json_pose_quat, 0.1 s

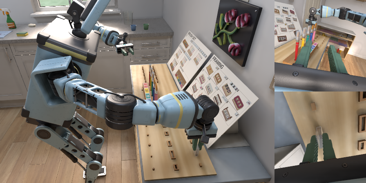R 599 -443 901, 0 0 -100, -100 1 0, 12. L 356 195 1066, 25 -97 4, -97 -25 1, 36. Base. Camera 318 -989 1559, 6 83 -55, 100 -9 -2
{"right": {"position": [0.599, -0.443, 0.901], "rotation": [0.000, -0.703, 0.711, 0.003], "gripper": 0.012}, "left": {"position": [0.356, 0.195, 1.066], "rotation": [0.443, 0.549, -0.424, 0.567], "gripper": 0.036}, "base": [0.000, 0.000, 0.000]}

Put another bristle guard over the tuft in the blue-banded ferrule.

{"right": {"position": [0.599, -0.443, 0.902], "gripper": 0.000}}
